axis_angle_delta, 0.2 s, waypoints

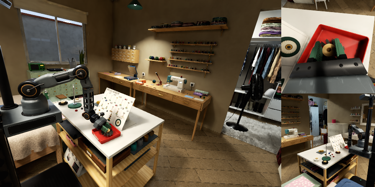R 429 -300 835, 37 -79 -48, -90 -43 0, 37. Base. Camera -70 -1037 1428, 72 62 -31, 67 -74 8

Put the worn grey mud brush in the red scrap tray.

position: 0.0 0.0 -0.1; gripper: 2.9
base: 0.0 0.0 0.0
